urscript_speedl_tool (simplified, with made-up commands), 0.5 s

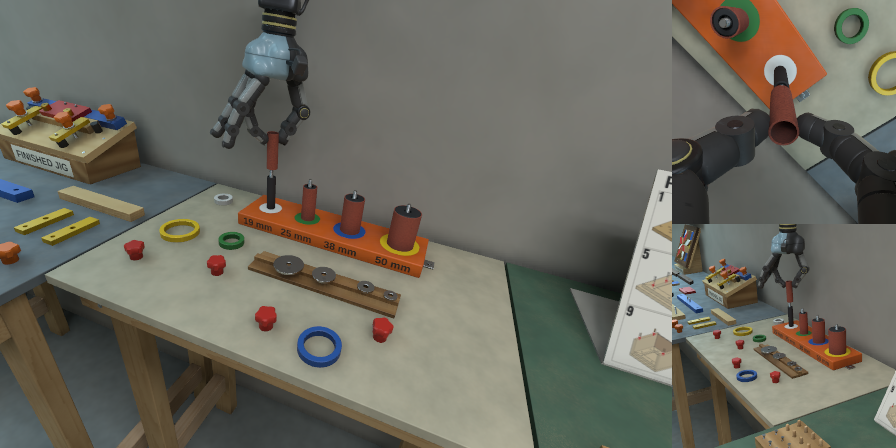R -106 187 673, -3 100 -2, -87 -4 -49, 17, tips 0 -22 175, 30 95 176, 0 18 177, -30 102 174. Camera 384, 6 49 87, 99 -12 0

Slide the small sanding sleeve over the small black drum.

speedl(in_tool([-0.001, -0.002, 0.044, 0.00, 0.00, 0.00]), a=5)
rq_move(251)
set_thumb([0.000, 0.000, 0.000])
set_index([0.000, 0.000, 0.000])
set_middle([0.000, 0.000, 0.000])
set_ring([0.000, 0.000, 0.000])
